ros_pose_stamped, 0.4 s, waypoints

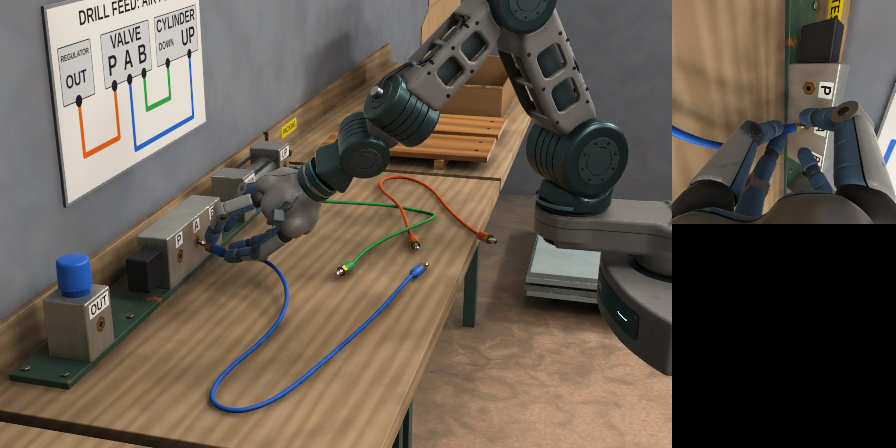R 726 -41 913, 72 -25 -64, 20 -81 54, 36, tips 0 -14 162, 41 0 156, 0 41 156, -10 0 160. Base. Camera 627 1301 1445, -4 -94 -35, -100 4 -1
pose: {position: {x: 0.7258, y: -0.0409, z: 0.9135}, orientation: {x: 0.883, y: 0.206, z: 0.358, w: 0.225}}
gripper: {position: 0.0361}
thumb: {thumb_x: 0.0000, thumb_y: -0.0144, thumb_z: 0.1620}
index: {index_x: 0.0405, index_y: 0.0000, index_z: 0.1558}
middle: {middle_x: 0.0000, middle_y: 0.0407, middle_z: 0.1560}
ring: {ring_x: -0.0100, ring_y: 0.0000, ring_z: 0.1605}
base: {forward: 0.0000, left: 0.0000, turn_left: 0.000}

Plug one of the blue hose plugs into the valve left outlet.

pose: {position: {x: 0.7388, y: -0.0510, z: 0.9205}, orientation: {x: 0.883, y: 0.202, z: 0.358, w: 0.225}}
gripper: {position: 0.0000}
thumb: {thumb_x: 0.0000, thumb_y: 0.0183, thumb_z: 0.1432}
index: {index_x: 0.0187, index_y: 0.0000, index_z: 0.1493}
middle: {middle_x: 0.0000, middle_y: 0.0189, middle_z: 0.1494}
ring: {ring_x: 0.0276, ring_y: 0.0000, ring_z: 0.1348}
